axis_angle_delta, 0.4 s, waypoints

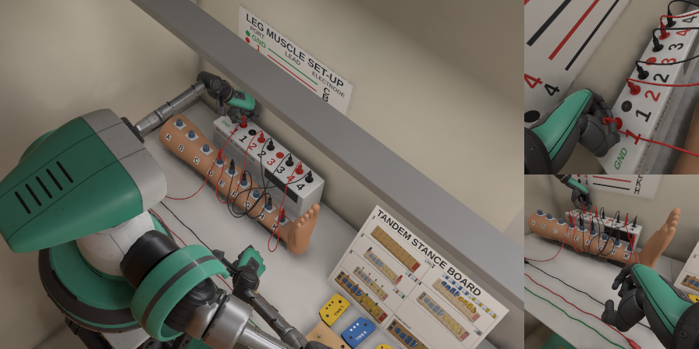R 276 -80 938, -7 50 -86, 99 14 0, 11, tips 17 28 106, 17 66 108, 6 44 74, -10 40 66, -22 39 60. L 636 263 962, 2 0 -100, -85 53 -2, 0, tips 18 -35 106, 18 -56 109, 7 -43 64, -10 -41 58, -21 -40 52. Base. Camera -258 -614 2420, 44 38 -81, 71 -70 6

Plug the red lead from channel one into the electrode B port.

right position: 0.2 0.0 -0.1; rotation: -0.12 0.99 -0.01 0.2; gripper: 1.2; thumb: 0.0 -0.1 0.0; index: 0.0 0.0 0.0; middle: 0.0 -0.1 -0.1; ring: 0.0 0.0 0.0; little: 0.0 0.0 0.0
left position: 0.1 -0.1 -2.1; rotation: 0.07 0.95 -0.29 1.7; gripper: 0.0; thumb: 0.3 -2.4 -1.6; index: 0.6 2.4 -1.8; middle: 0.0 -0.2 -0.2; ring: 0.0 0.0 -0.1; little: 0.0 -0.2 -0.1
base: 0.0 0.0 0.0
